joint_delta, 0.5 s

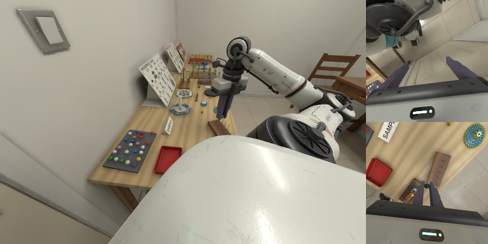R joints 110 121 -83 119 -87 115 34, 188 -545 159, 1 1 -100, -59 -81 -1, 17. L joints 20 116 29 136 -35 101 -126, 195 285 290, 0 0 -100, 0 100 0, 128. Torso joints 288. Base. Head -60 39. Camera 113 -74 487, 39 -67 -63, -87 -50 0

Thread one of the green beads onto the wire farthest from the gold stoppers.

R388584550488510436452497 L500499499500499500500500 B500500500
